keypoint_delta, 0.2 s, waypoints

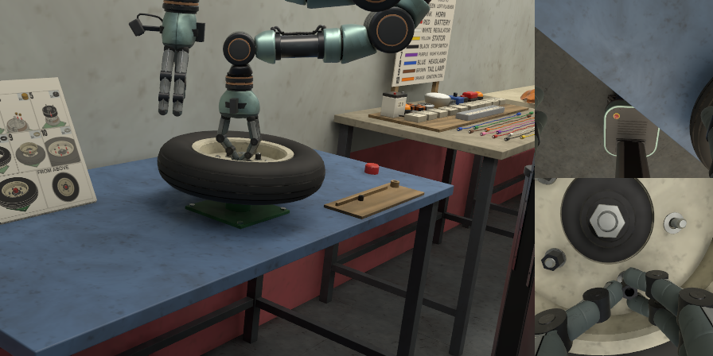R -28 381 1519, 8 100 -2, 96 -8 -27, 0, tips 0 -8 145, 12 8 147, -12 10 146. L -139 213 1211, 0 100 0, -1 0 100, 126, tips 0 75 145, 12 -74 147, -12 -74 147. Base. Camera 528, 2 27 96, 100 -9 0

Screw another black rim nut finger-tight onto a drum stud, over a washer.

R500505500504500500495501502t500510495i500490496m500492496 L500500500 B500500500
